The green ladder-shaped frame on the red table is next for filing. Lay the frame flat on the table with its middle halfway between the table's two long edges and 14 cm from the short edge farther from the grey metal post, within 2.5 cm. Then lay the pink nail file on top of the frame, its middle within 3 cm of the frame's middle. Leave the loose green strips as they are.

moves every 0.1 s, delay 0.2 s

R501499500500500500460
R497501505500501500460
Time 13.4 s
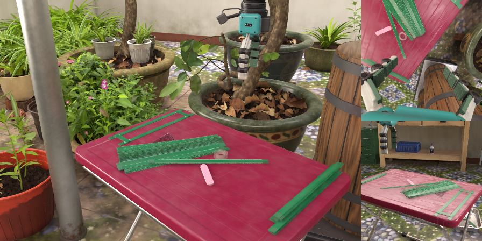C525 R548571483500600500541500591116

R490505513500501500460
R481510522500503500500
R474515530500505500500
R470518535500506500460
R469519537500507501460
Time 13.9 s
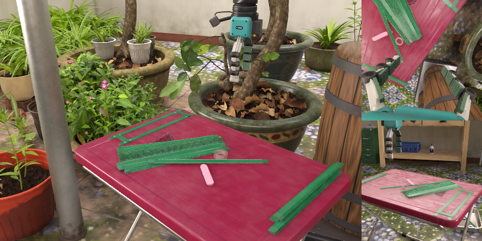C525 R540576492500600500545500589096

R468519537501508501460
R468519537501509500467
R468520537501510500500
R468521537500509501500
R468522537500509501500
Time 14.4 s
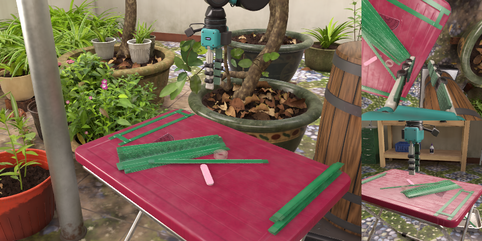C525 R523587512501600500559500581034

R469523536501509501500
R471524533501507500500
R474524530500506500500
R479521525500505501500
R485518518501503501500
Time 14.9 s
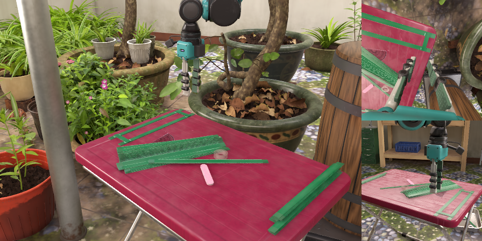C525 R507601531501600499570500572034

R491512511
hold
hold
hold
hold
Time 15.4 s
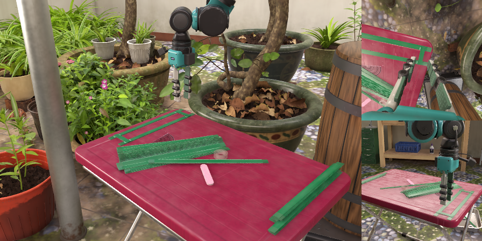C525 R503607536500600500572500570034

hold
R501497499
hold
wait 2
R501508500
R501518500
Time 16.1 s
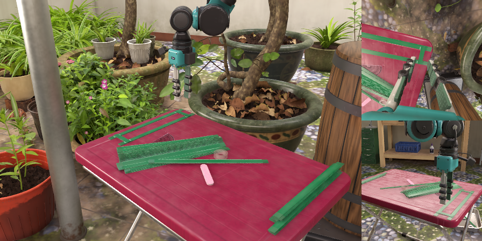C525 R503606536500600500572500570034

R501525499
R501526499500501500500
R501521499
R500513500
R500506500
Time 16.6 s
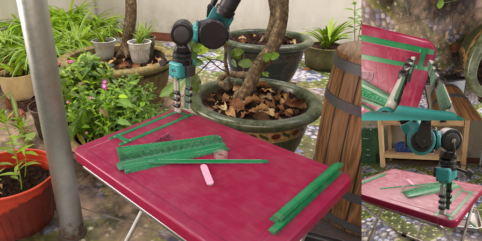C525 R503619536500600500572500569034

hold
R501500500500500500478
hold
hold
hold
hold
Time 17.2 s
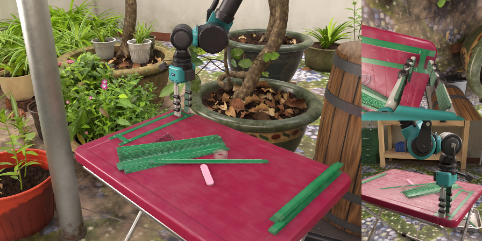C525 R503620536500600500572500569034

hold
hold
hold
R501499500500500500496
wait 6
R501490500
R502479499
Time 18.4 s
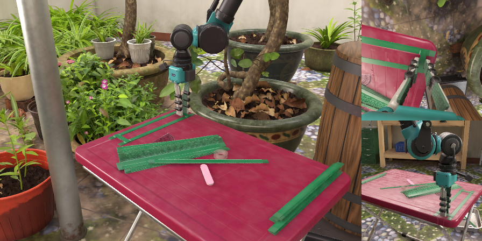C525 R503620536500600500572500569015

R506468493
R513464484
R523474471
R531487462
R534495457
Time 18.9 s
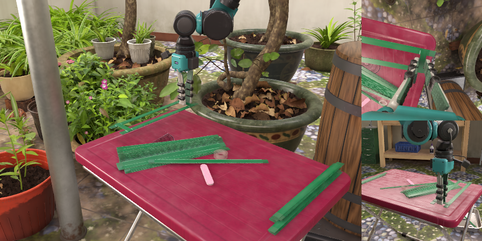C525 R509607529500600500572500569015

R535498457
R535499457
R535499457
R535498456
R535498456
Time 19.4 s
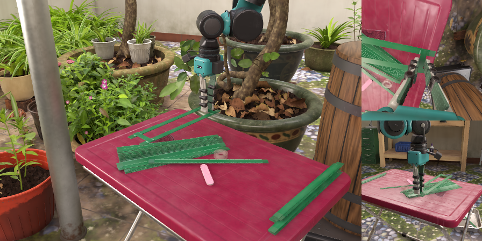C525 R526606505500600501572500569015

R534499457
R534499457
R532498459
R521498474
R508498490
